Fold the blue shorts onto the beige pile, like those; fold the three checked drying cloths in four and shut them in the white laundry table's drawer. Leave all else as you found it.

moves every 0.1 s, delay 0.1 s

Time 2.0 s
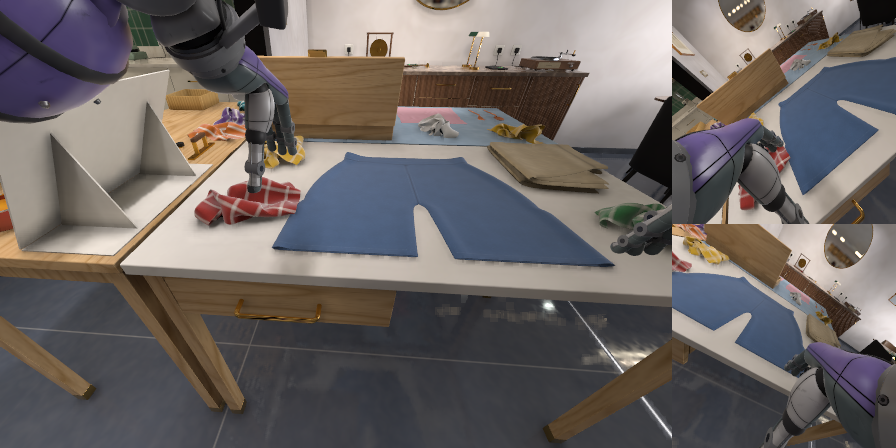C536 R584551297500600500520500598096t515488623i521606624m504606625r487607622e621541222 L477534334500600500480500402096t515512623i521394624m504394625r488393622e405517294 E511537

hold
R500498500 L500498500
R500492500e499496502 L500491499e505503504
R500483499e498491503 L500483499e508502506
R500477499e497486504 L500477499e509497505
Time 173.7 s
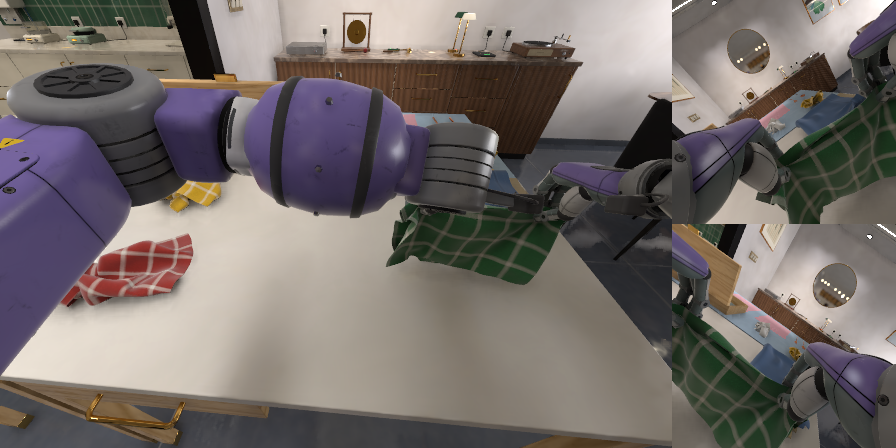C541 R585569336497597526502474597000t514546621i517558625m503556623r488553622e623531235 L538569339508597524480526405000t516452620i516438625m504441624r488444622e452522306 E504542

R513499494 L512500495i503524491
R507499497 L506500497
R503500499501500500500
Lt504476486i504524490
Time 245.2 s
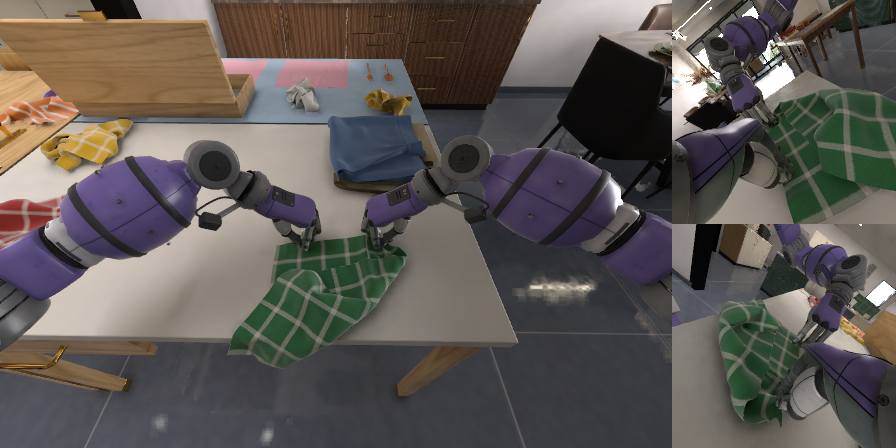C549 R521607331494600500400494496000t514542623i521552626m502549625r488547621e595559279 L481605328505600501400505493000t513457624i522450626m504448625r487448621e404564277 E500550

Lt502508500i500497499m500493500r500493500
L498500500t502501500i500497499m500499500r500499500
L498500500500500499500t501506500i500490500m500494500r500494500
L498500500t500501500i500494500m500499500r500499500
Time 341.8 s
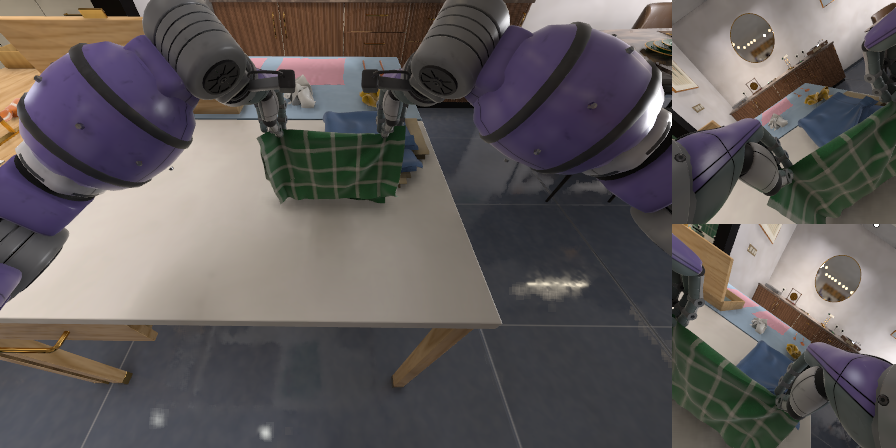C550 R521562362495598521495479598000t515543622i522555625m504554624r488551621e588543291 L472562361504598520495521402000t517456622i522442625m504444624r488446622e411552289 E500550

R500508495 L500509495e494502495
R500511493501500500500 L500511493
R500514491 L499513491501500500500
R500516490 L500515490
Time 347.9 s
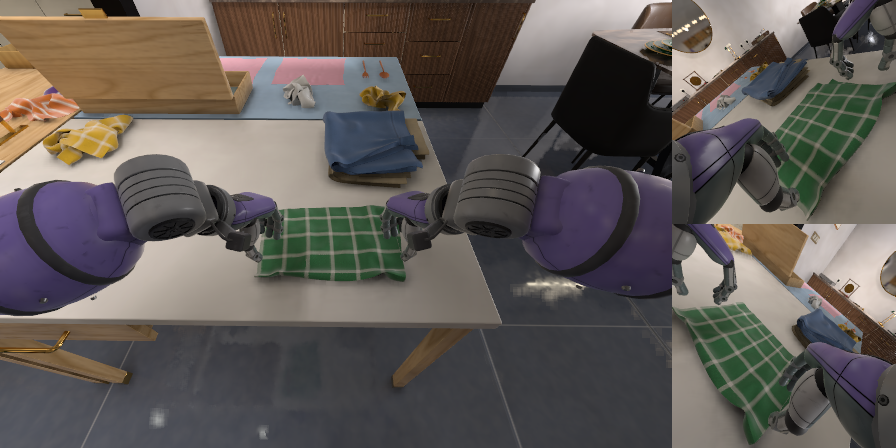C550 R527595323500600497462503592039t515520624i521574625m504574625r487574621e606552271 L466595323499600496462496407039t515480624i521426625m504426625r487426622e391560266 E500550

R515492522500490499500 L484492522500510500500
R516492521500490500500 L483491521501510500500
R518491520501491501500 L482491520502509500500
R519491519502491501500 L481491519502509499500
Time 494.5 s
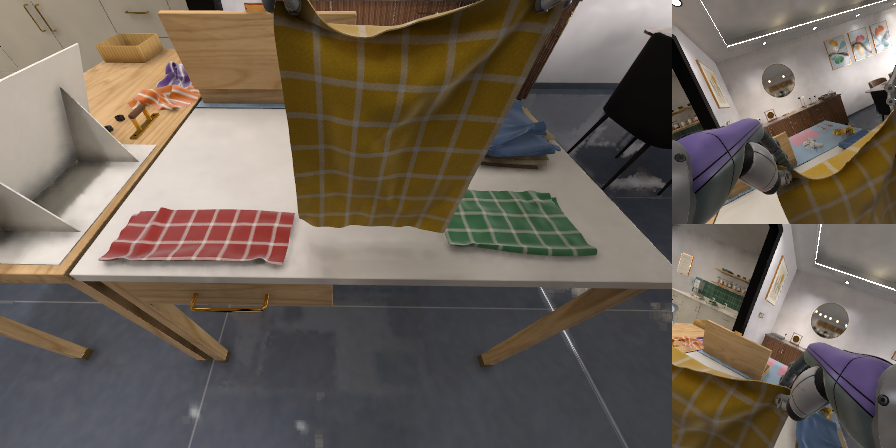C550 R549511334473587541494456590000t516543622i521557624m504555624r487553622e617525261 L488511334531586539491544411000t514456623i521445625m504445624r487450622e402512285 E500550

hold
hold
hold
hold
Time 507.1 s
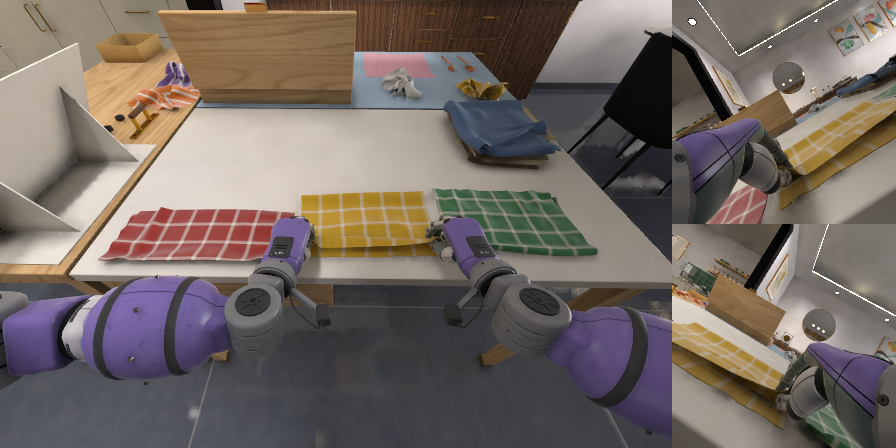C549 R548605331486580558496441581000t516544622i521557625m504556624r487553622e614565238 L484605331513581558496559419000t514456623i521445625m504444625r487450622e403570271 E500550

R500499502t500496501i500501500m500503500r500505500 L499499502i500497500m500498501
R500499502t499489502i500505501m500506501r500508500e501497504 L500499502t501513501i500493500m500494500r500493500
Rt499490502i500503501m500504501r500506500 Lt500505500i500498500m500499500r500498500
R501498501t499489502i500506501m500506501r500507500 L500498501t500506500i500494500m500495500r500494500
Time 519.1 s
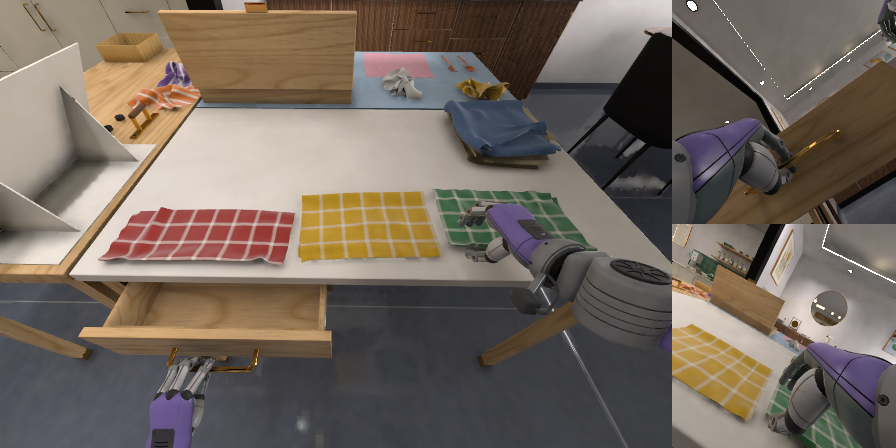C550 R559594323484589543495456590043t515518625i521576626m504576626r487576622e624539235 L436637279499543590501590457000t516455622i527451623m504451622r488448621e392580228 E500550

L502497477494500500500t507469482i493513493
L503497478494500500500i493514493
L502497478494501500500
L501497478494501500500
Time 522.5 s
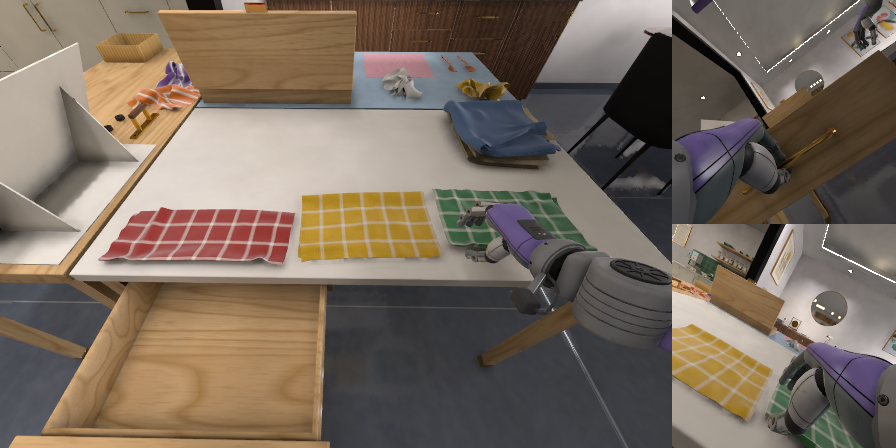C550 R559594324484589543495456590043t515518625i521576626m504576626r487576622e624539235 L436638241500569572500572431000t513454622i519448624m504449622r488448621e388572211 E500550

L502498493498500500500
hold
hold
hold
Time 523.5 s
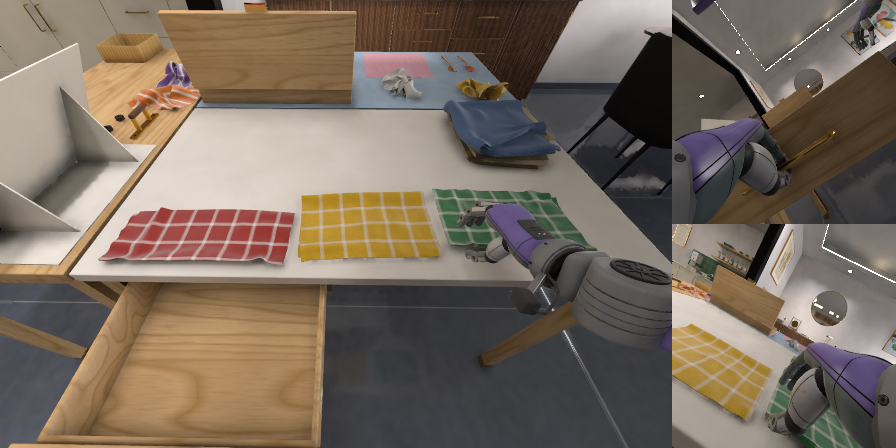C550 R559594324484589543495456590043t515518625i521576626m504576626r487576622e624539235 L437638238500570571500571430000t513457623i519446624m504448622r487446622e388572211 E500550

Lr500498499
Li500501499
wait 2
Lt500505500i501498500m500496500r501496500
Lt501508501i501496501m500493502r501494500
Lt502509501i501494501m500493502r500494500
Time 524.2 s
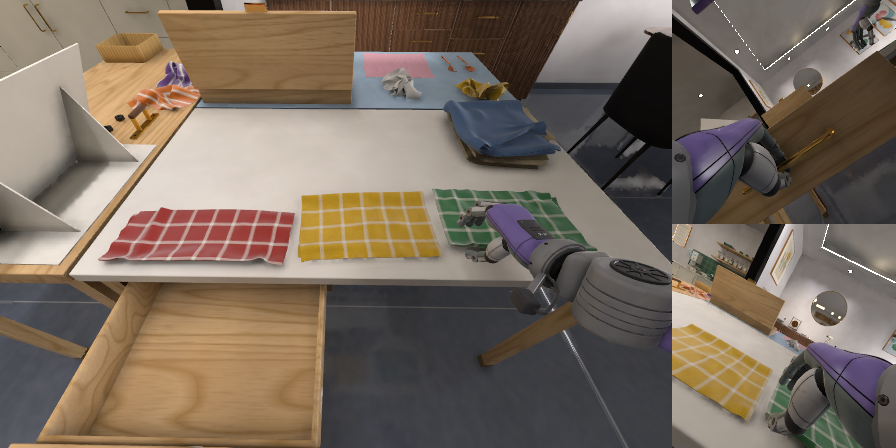C550 R559594324484589543495456590043t515518625i521576626m504576626r487576622e624539235 L437638238500571571500571429000t512458623i519444624m504445622r488442621e388572210 E500550

Li502495501r499497501
Lt501506501i502495501m500496501r499497501
L500501500t501504501
hold
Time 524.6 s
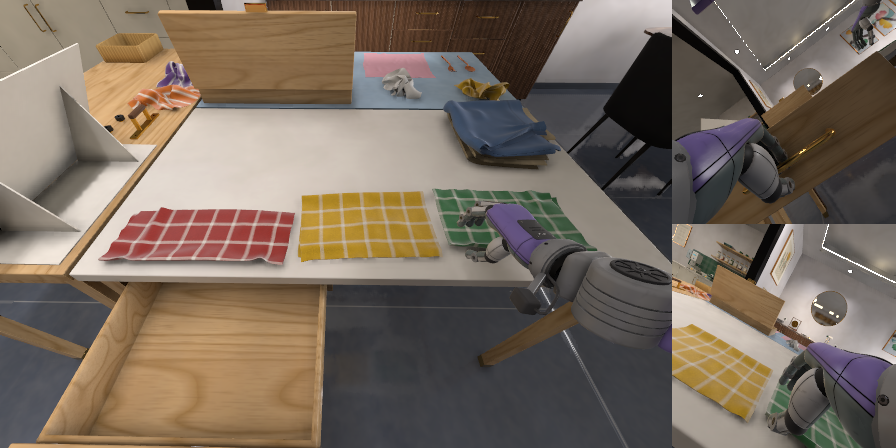C550 R559594324484589543495456590043t515518625i521576626m504576626r487576622e624539235 L437638238500571571500571429014t514467624i521438625m504438624r487436622e388572210 E500550

Lt501502500i500499500
L500499500
L500498498m501499500
L500496495e499496494
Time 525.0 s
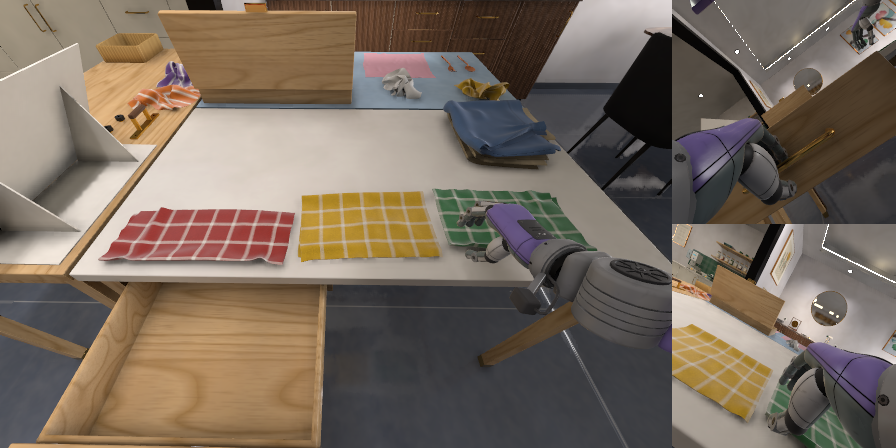C550 R559594324484589543495456590043t515518625i521576626m504576626r487576622e624539235 L437638238500571571500571429020t515471624i521436625m503436625r487435622e388572210 E500550

L500494493e499495492
L500491492e498494493
L500490491e498494493
L500490490t500502500i500498500m500498500r500498500e498494493
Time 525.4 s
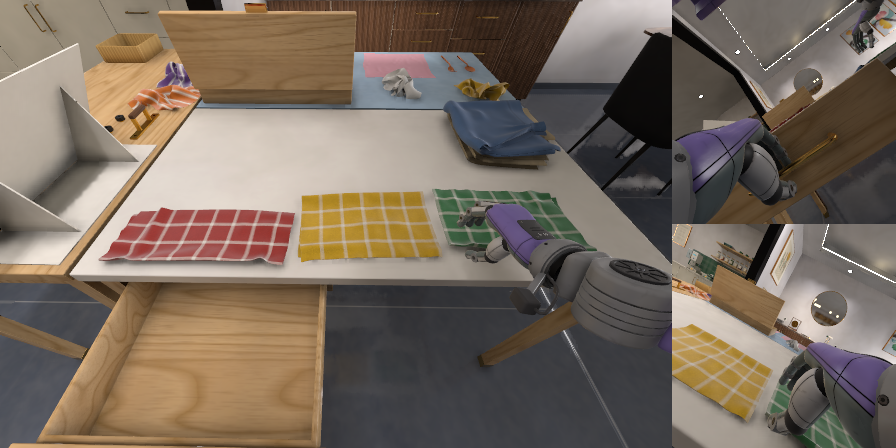C549 R559594324484589543495456590043t515518625i521576626m504576626r487576622e624539235 L437635235500571571500571429021t515471624i521436625m504435625r487435622e387570208 E500550

L500491490
L500493493
L500495495
L500497497e500497495
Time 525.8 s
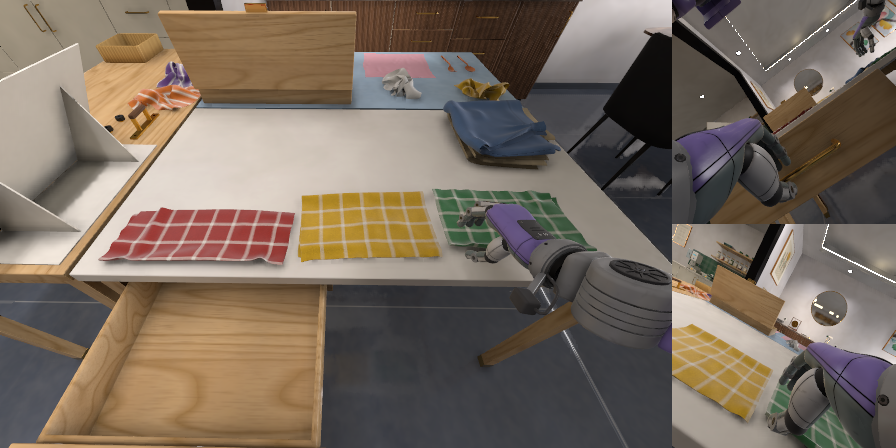C549 R559594324484589543495456590043t515518625i521576626m504576626r487576622e624539235 L437632232500571571500571429024t515473624i521434625m504433625r487433622e386568206 E500550

hold
hold
hold
L497494499501500500500
L493487498501501500500t500502500i500498500m500498500r500498500
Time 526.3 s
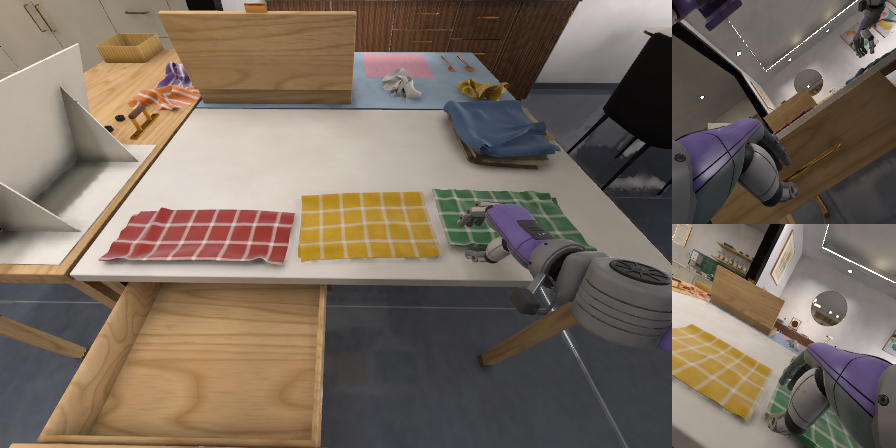C550 R559594324484589543495456590043t515518625i521576626m504576626r487576622e624539235 L437631231500571571500571429024t515473624i521434625m504433625r487433622e386567205 E500550

R500499500499499500500 L489479497502502500500
L486473498503502500500t500503500i500497500m500497500r500497500
R500499501499498500500 L483466503505502500500t500503500i500497500
R500499501 L482464510506502500500
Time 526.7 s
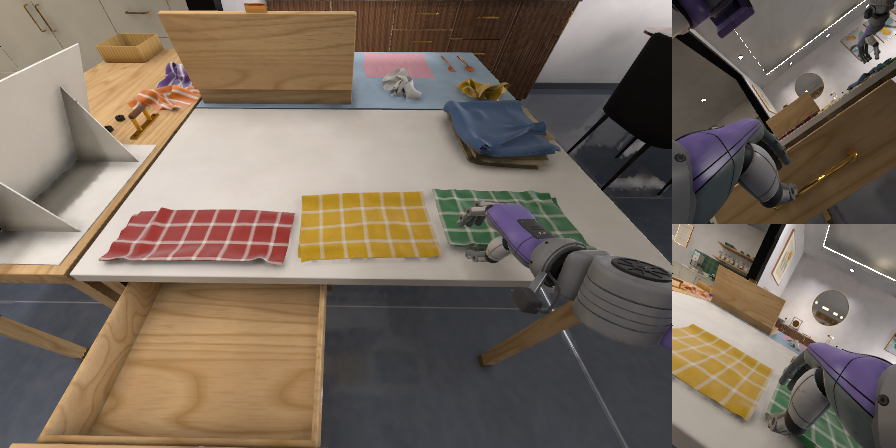C550 R559594324484589542494457590043t515518625i521576626m504576626r487576622e624539235 L432623230501569572499572431028t515475624i521432625m504431625r487431622e382561206 E500550

R500498501499498500500 L484467522507502500500
R499498501 L488473533506501499500
R499498502499498499500 L492478541505501499500
R499499502498498499500 L495482544504501500500t500502500i500498500m500498500r500498500
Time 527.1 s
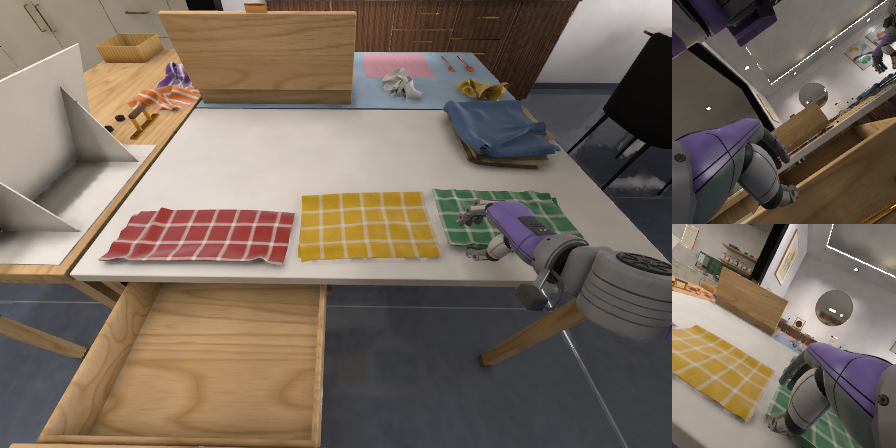C549 R559593324483590540492458590043t515518625i521576626m504576626r487576622e624538235 L426610238503563578497578437032t515477624i521429625m504430625r487430622e376550213 E500550

R499498501498498499500 L498486546
R499498501498498499500 L500489546502500500500
R499498501499497499500 L503491545
R499498502499497499500 L504493546501501500500
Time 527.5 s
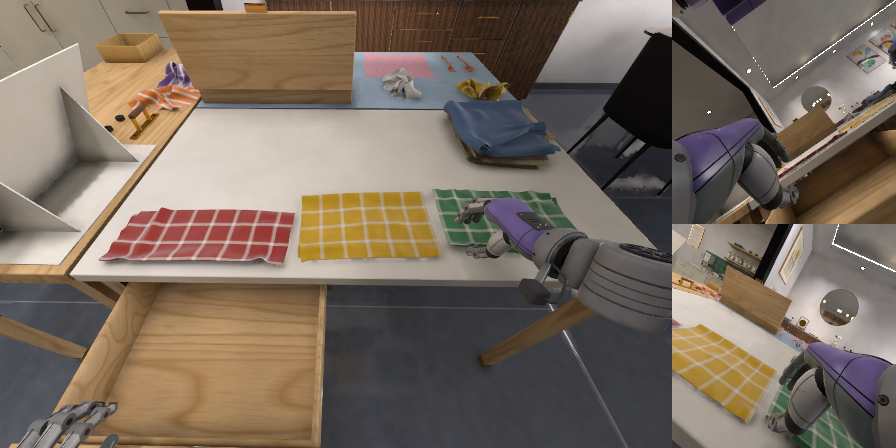C550 R559593324483591537489460591043t515518625i521576626m504576626r487576622e624538235 L425604257504560580497580440035t515478624i521428625m504428625r487428622e374542220 E500550

R499498502499496499500 L506494546
R498498502498496499500 L507494547
R498499502498496499500 L507494546
R498498502498495499500 L508493546500501500500
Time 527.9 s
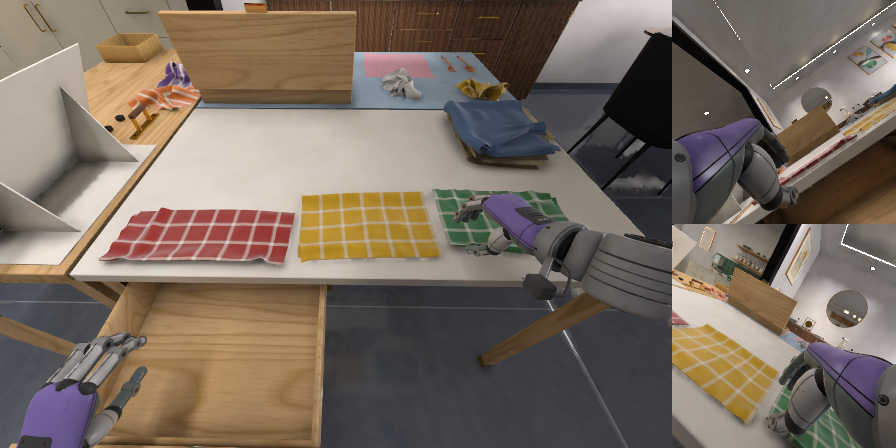C550 R558592325482592535483462591043t515518625i521576626m504576626r487576622e624538236 L427601277504559580496581441036t515478624i521427625m504428625r487428622e373539224 E500550

R498498503498494498500 L511493545
R497497504498493498500 L513492544498501500500t500502500i500499500m500498500r500498500
R496497504497491498500 L516492544496502500500
R495496505497489498500 L519492544494502500500
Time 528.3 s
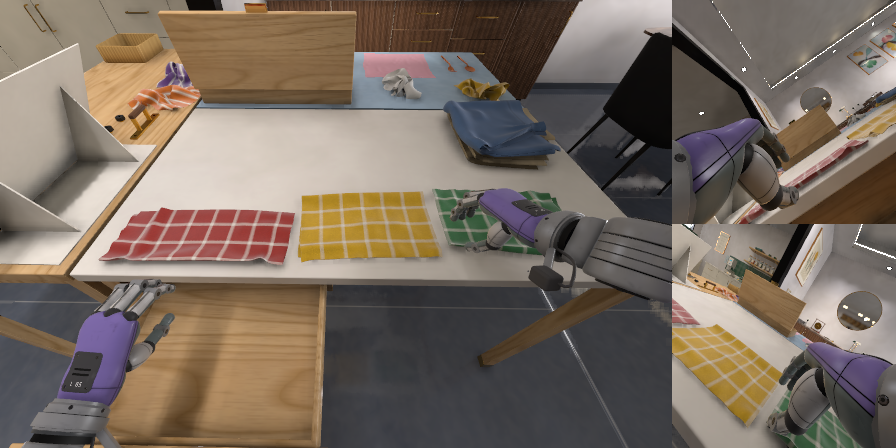C549 R557591326482593531475466591043t515518625i521576626m504576626r487576622e624538237 L432598296505560580496580440036t515479624i521427625m504428625r487427622e373541227 E500550

R494496505497488498500 L522492542493502500500
R493496505497488498500t500499500i500502500m500502500r500502500 L524492541492503501500e505519515
R493497506496486497500 L526493539491504501500
R491497506496485496500 L529493538489504501500
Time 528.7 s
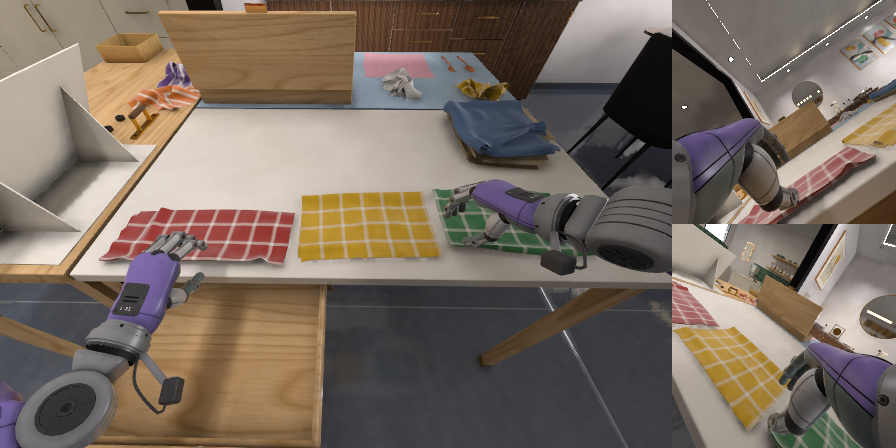C549 R555590328481595523460471587043t515518625i521576626m504576626r487576622e623539240 L440595313507567574493574433039t515480624i521426625m504426625r487426622e375547231 E500550

R490497505497484496500t500499500 L530493534488506502500
R490497504497484497500 L531493531487509503500t500502500i500498500m500498500r500498499
R490498503497484497500 L529494526487511503500
R490498503498485497500 L528495523487512503500
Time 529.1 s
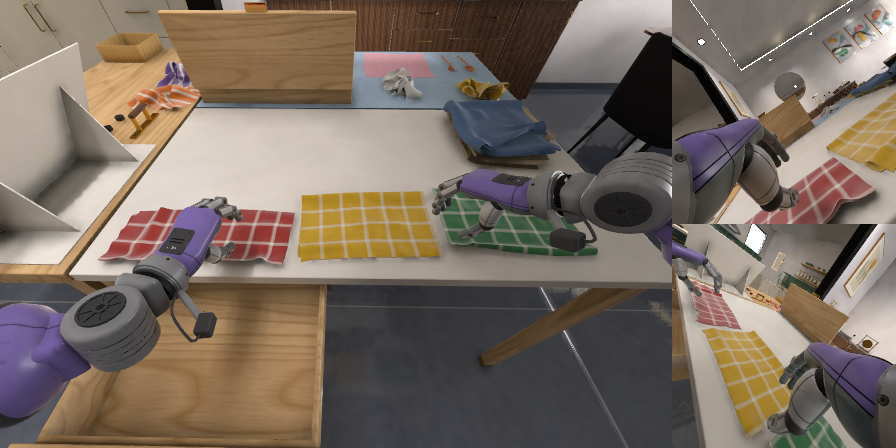C550 R551588330481597514440477577046t515517625i521577626m504578626r487578622e621543246 L452592327511579561485562423040t515481624i521426625m504426625r487425622e379556241 E500550

R490498502498486496500 L527496520487513503500
R491498502498487496500 L525496518488513503500e510493533
R490499502499487497500 L525497516489513504500e511491533
R490499502499487497500 L526497516490514505500
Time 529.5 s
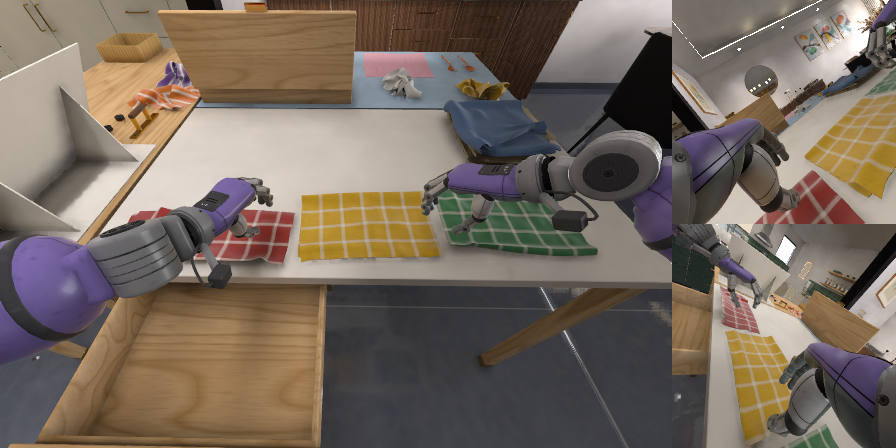C550 R547588330484598508425483564046t515517625i521577626m504578626r487578622e618546253 L464591335516589544469547417043t514482624i521424625m504424625r487424621e383556254 E500550

R490500502499488497500 L526499515491515504500
R490500502499488497500 L526499515492515504500t501502500i500498500m500498500r500498500
R491500501499489497500 L525500513493515504500
R491500501500489497500 L525500512494516504500
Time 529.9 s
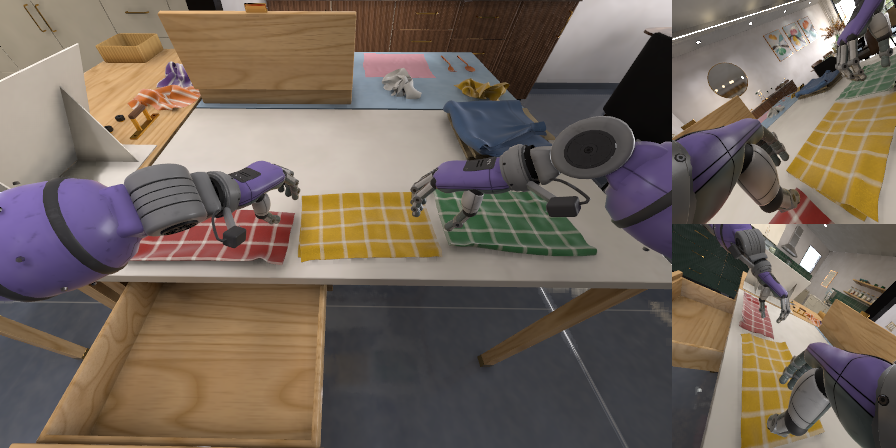C550 R543588331487599504414487549046t515517625i521577626m504578626r487578622e614549260 L474590341518594528449533421043t515482624i521424625m504424625r487423621e390553268 E500550

R491500501500489497500 L523500511494516504500t500501500
R491500501500490497500t500498500i500501500m500501500r500502500 L523500511495517504500
R491500500500491498500e493499512 L523500510496517505500
R491500500500491498500 L522501509497516505500
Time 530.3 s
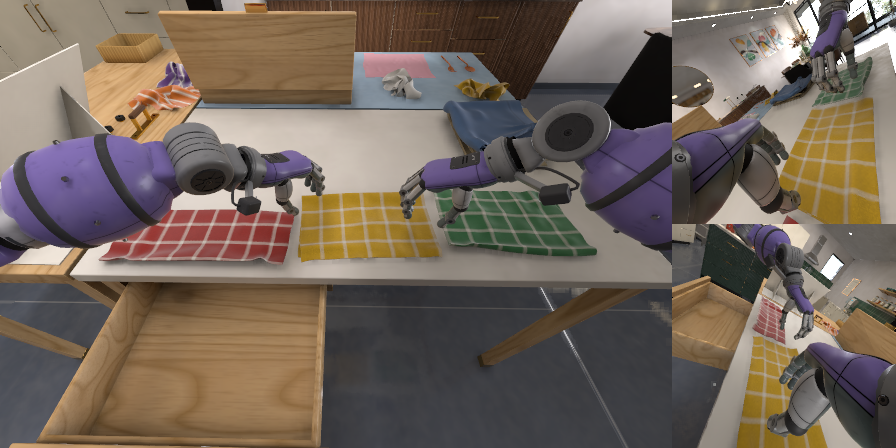C550 R539588331491600502407491535046t515516625i521578626m504578626r487578622e610551266 L484591346517597516430523432046t515484624i521423625m504422625r487422621e397549280 E500550

R491499500500491498500 L523501509497516504500e525491523
R491500500500491498500 L523501509497516504500t500502500i500498500m500498500r500498500
R490500501500491498500 L525502510497517504500
R490500501500492498500 L525503509498517505500
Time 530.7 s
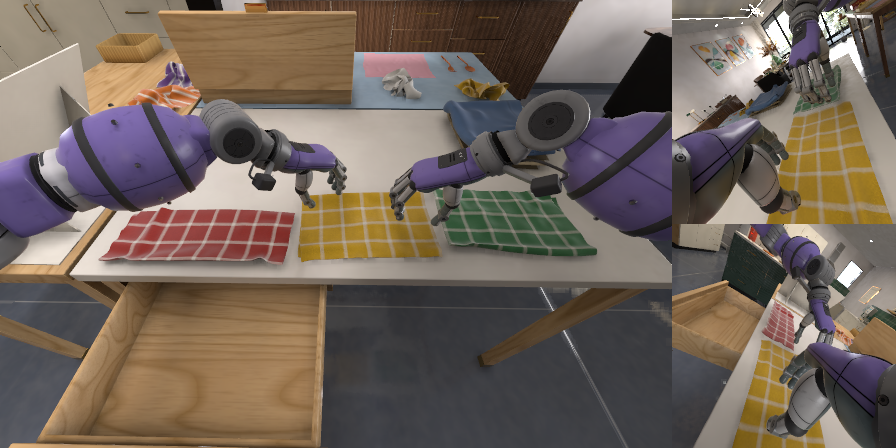C549 R536588331494600501403494522049t515515625i521578626m504578626r487580622e607551271 L494591349513599508415515450047t515484624i521422625m504422625r487422621e408545289 E500550

R489500500500492498500 L526504510499517504500
R488501500500492498500 L527507510499517504500
R487501500500493499500 L527511509499517504500
R488502500500494499500 L526513509499516504500
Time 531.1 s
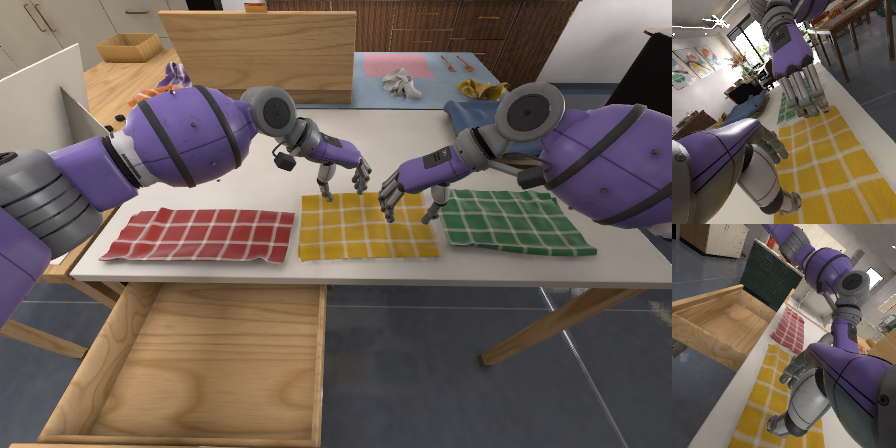C549 R531588331497600500401497511049t515515625i521578626m504578626r487580622e602552276 L504593353508600502404509472050t515486624i521421625m504420625r487420621e423546297 E500550

R489502500500494499500 L524513508500515504500
R490502500500495499500 L522511507500513503500t500502500i500498500m500499500r500499501
R492502500500496499500 L516509505500510503500
R494501500 L512506503501507502500t500501500
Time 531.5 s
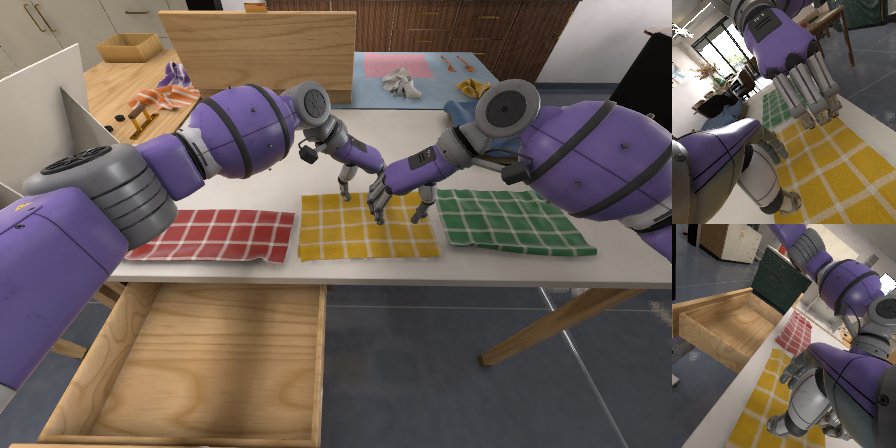C550 R527589331498600500400498502049t515515625i521578626m504578626r487580622e598553279 L514598356503600500400503493051t515486624i521421625m504420625r487420621e442547301 E500550

R497500500500499500500 L506503502
L502501501500501500500
L500500501500500500500
L500500500
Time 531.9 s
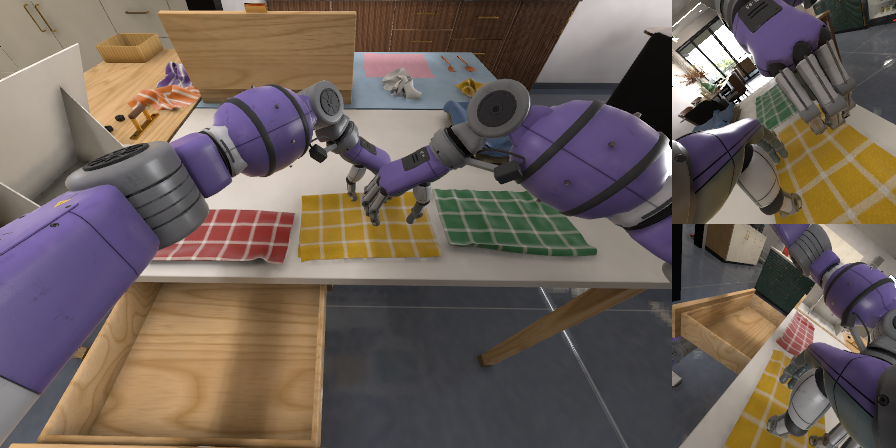C549 R525589331499600500400499500049t515515625i521578626m504578626r487580622e597553280 L517600357502600500400502500053t515487624i521419625m504419625r487419622e449547302 E500550

hold
hold
L500502500
L500504500
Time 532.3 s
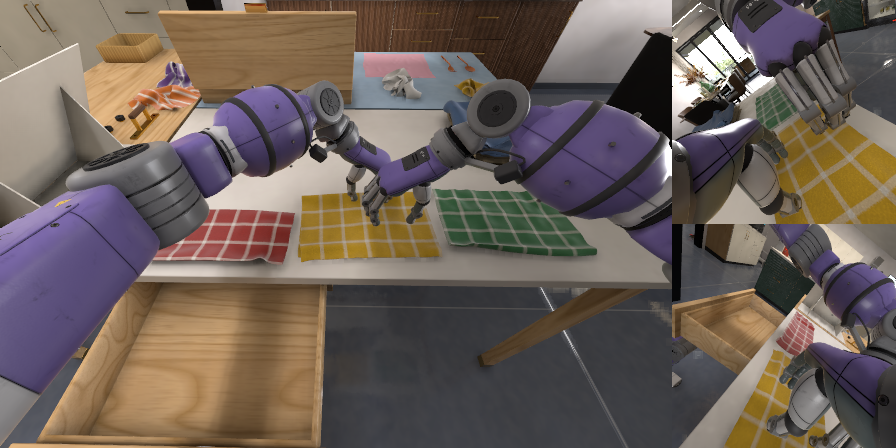C549 R525589331498600500400498500049t515515625i521578626m504578626r487580622e597553280 L517600357502600500400502500053t515487624i521419625m504419625r487419622e449547302 E500550

L500507500
L500509500
L500511500
L501512500
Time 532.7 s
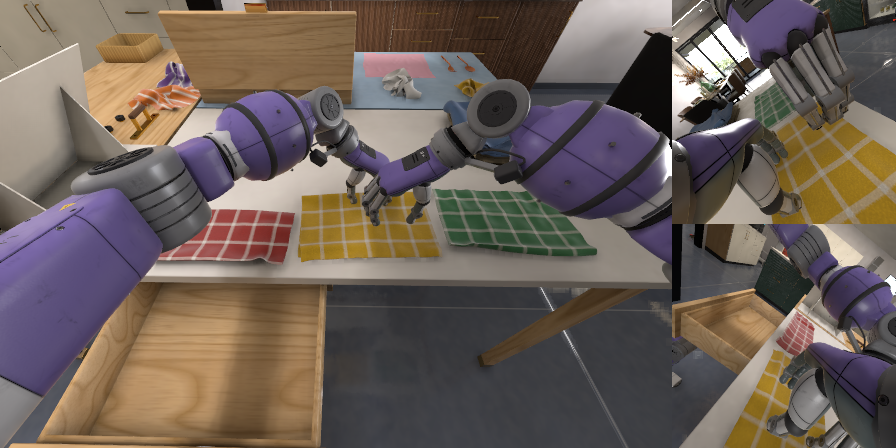C550 R525589331498600500400498500049t515515625i521578626m504578626r487580622e597553280 L517602357502600500400502499053t515487624i521419625m504419625r487419622e449548301 E500550

L501512500
L500510500
L500507500
L500505500
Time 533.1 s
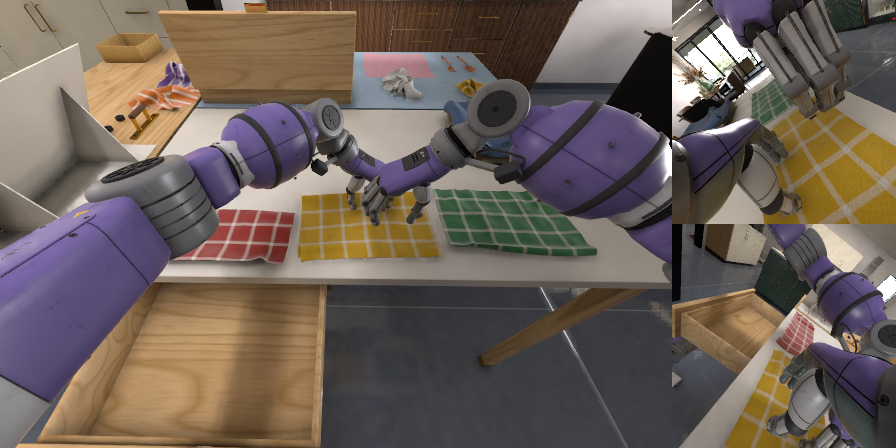C550 R525589331498600500400498500049t515515625i521578626m504578626r487580622e597553280 L517607357502600500400502500053t515487624i521419625m504419625r487419622e451551301 E500550

hold
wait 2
L499502500t500498500i500502500m500502500r501501500
L498502500t500494500i499503500r501506500
L497502500t501487499i499507499m500503499
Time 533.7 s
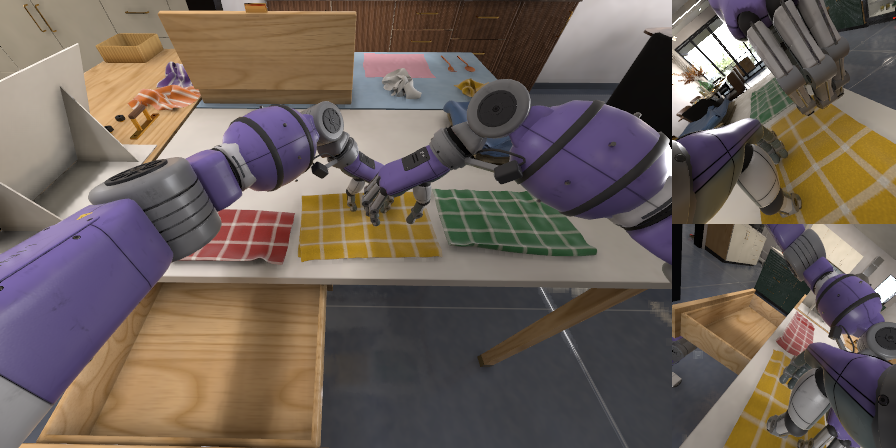C549 R525589331498600500400498500049t515515625i521578626m504578626r487580622e597553280 L517608357501600500400501500053t515487624i521419625m504420625r487419622e451551301 E500550

L497502500t501480497i499510499m500505499
L498502500t501481497i500510499m500506499r500503499
L498502500t501485497i500509499m500507500r500504500
L497501500i500508499m500507500r500506500
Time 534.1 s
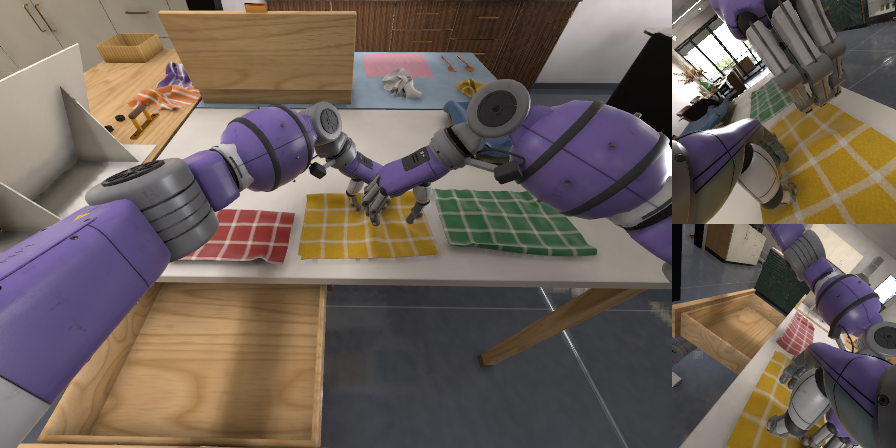C549 R525589331498600500400498500049t515515625i521578626m504578626r487580622e597553280 L516608357502600500400502499029t516470622i520428625m504425624r488425622e451551301 E500550

L497501500t500497500r500507500
L498501500t499502501i500503500m500503500r500506500
L498501500t499504502m500502501r500505500
L498501500t499505502i500500501r500504500
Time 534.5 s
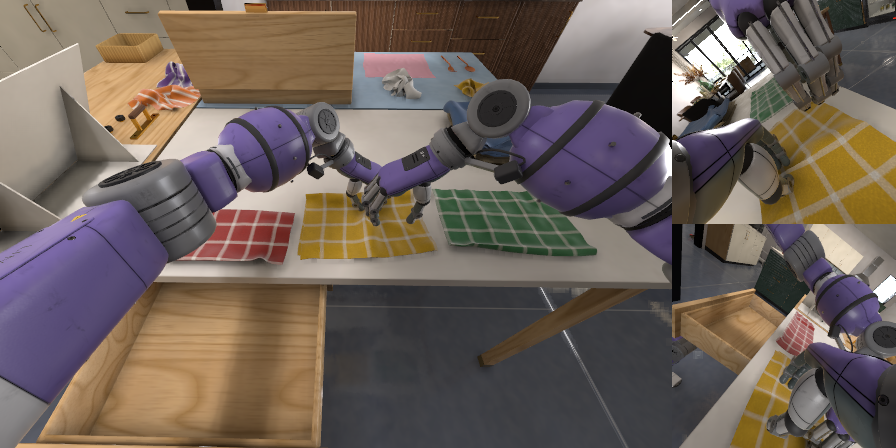C549 R525589331498600500400498500049t515515625i521578626m504578626r487580622e597553280 L516609357502600500400502499016t516464621i520435624m504432624r488433622e449551300 E500550

L497501500t500502501i500501500m500502500
Lm500502500r500503500
L497501500t500498500i500502500m500502500
L497501500500500500500t500494499i500504500m500503500e497497501
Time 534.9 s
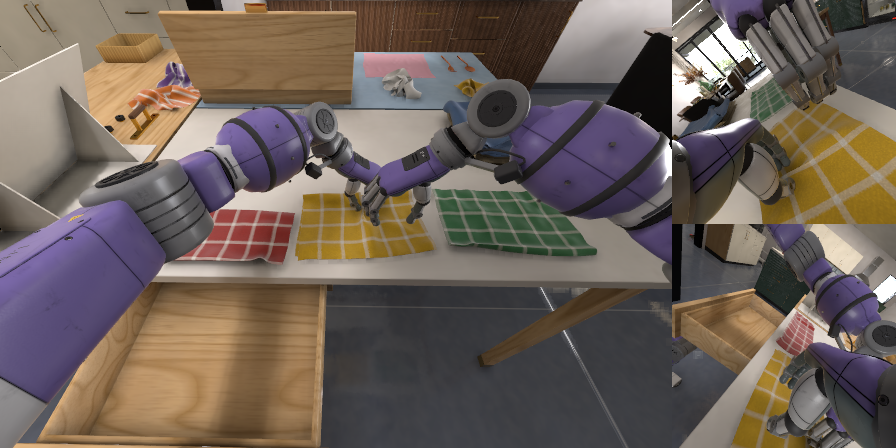C549 R525589331498600500400498500049t515515625i521578626m504578626r487580622e597553280 L515608357502600500400502500018t516467623i520435624m504433625r488436622e449551300 E500550

L497501500t501492498i500506499m500503499
L497501500t501488497i500508498m500505499r500502500
L498501500t501490497i500507498m500505499
L498501500i500506498r500502500
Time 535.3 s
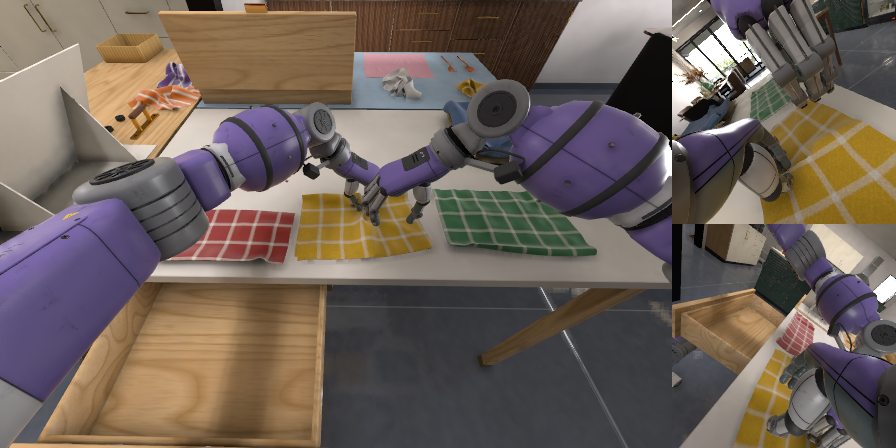C549 R525589331498600500400498500049t515515625i521578626m504578626r487580622e597553280 L514609357502600500400502499007t516460621i520440624m504437624r488438622e448551301 E500550

L498501500t500494498i500506499m500503500r500503500
L498501500m500503500
L498501500t500494498i500506498
L497501500t500494498i500507498m500503499r500502500
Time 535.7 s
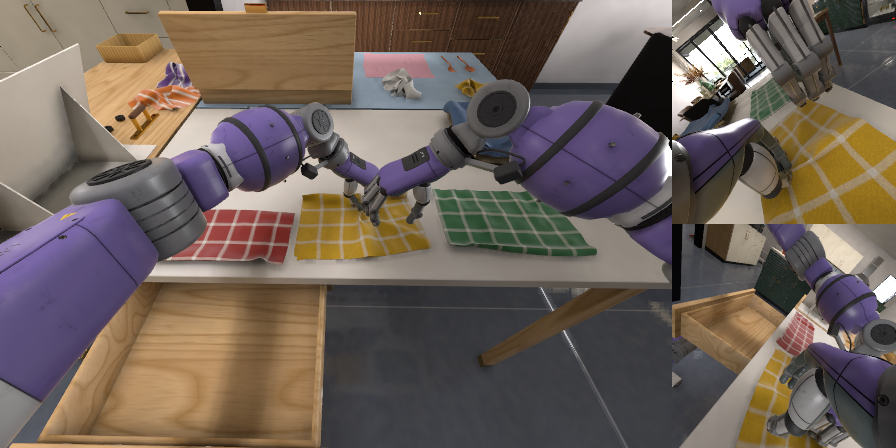C549 R525589331498600500400498500049t515515625i521578626m504578626r487580622e597553280 L513609357502600500400502499000t516456621i521441624m504440624r488441622e447551301 E500550

Lt500493498m500503499
L497501500r500502500
L497501500500500499500i499508498
L497502500t501493497i499509497m500503499r500502500
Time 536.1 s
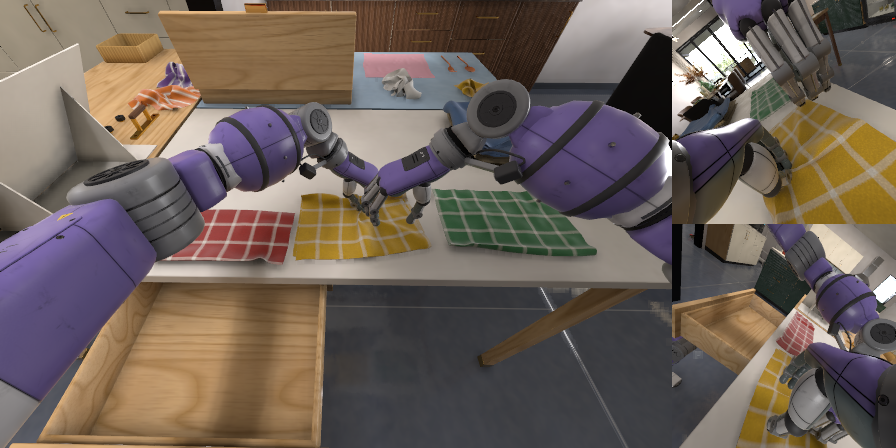C549 R525589331498600500400498500049t515515625i521578626m504578626r487580622e597553280 L512608357502600500400502500000t516455621i521441624m504443623r488443622e446551301 E500550

Lm500502500
L498502500t501492497i500509497m500502500
hold
L499501500r500501500
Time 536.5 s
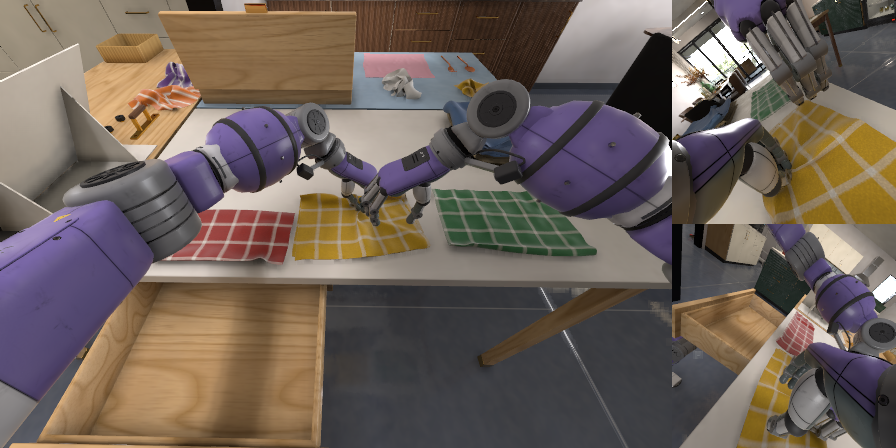C549 R525589331498600500400498500049t515515625i521578626m504578626r487580622e597553280 L512608357503600500400503500000t516455621i520442625m504444624r488445622e445551300 E500550

Li500510497m500503500
hold
Lt501491497m500503499r500501500
Li499510497r499502500
